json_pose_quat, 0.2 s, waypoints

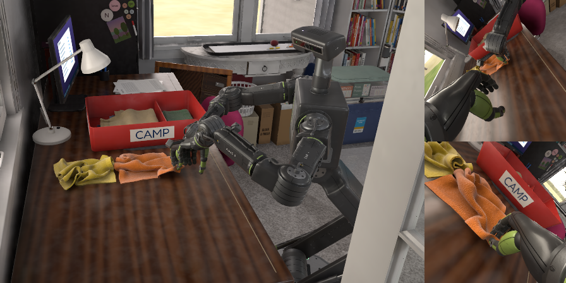R 534 18 43, 2 -2 -100, 64 -77 2, 3, tips 17 41 122, 21 59 125, 4 58 125, -13 56 122, -28 57 109. L 420 266 204, 3 -3 -100, -60 80 -4, 45, tips 15 -17 124, 21 -76 125, 4 -77 125, -12 -77 122, -28 -80 109. Base. Camera 236 1546 956, 9 -89 -45, -99 -13 5
{"right": {"position": [0.534, 0.018, 0.043], "rotation": [0.011, 0.939, 0.342, 0.006], "gripper": 0.003, "thumb": [0.017, 0.041, 0.122], "index": [0.021, 0.059, 0.125], "middle": [0.004, 0.058, 0.125], "ring": [-0.013, 0.056, 0.122], "little": [-0.028, 0.057, 0.109]}, "left": {"position": [0.420, 0.266, 0.204], "rotation": [0.008, -0.314, 0.949, -0.020], "gripper": 0.045, "thumb": [0.015, -0.017, 0.124], "index": [0.021, -0.076, 0.125], "middle": [0.004, -0.077, 0.125], "ring": [-0.012, -0.077, 0.122], "little": [-0.028, -0.080, 0.109]}, "base": [0.000, 0.000, 0.000]}

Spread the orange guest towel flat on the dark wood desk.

{"right": {"position": [0.496, 0.003, 0.043], "rotation": [0.012, 0.923, 0.383, 0.005], "gripper": 0.000, "thumb": [0.017, 0.050, 0.119], "index": [0.021, 0.052, 0.123], "middle": [0.004, 0.055, 0.124], "ring": [-0.013, 0.055, 0.122], "little": [-0.028, 0.056, 0.109]}, "left": {"position": [0.421, 0.266, 0.204], "ring": [-0.012, -0.078, 0.122]}}
